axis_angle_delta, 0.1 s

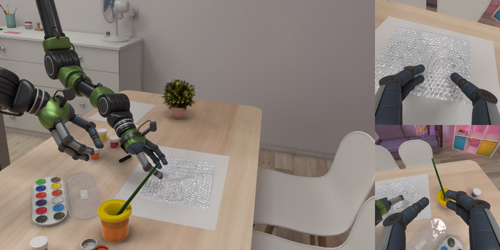R 553 -305 205, 79 -5 -61, -7 -100 0, 32, tips 0 -25 145, 12 24 147, -12 24 147. L 657 -92 54, 66 14 -74, 21 -98 0, 50, tips 0 34 146, 12 -33 147, -12 -33 147. Camera 909 -950 569, -19 91 -38, 97 23 6

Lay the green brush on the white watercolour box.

right position: 0.9 -0.4 -0.8; rotation: -0.21 -0.21 0.95 2.1; thumb: 0.0 0.0 0.0; index: 0.0 0.0 -0.1; middle: 0.0 0.0 -0.1
left position: -0.1 2.4 4.1; rotation: 0.33 -0.27 -0.90 1.7; thumb: 0.0 0.0 0.0; index: 0.0 -0.1 0.0; middle: 0.0 0.0 0.0
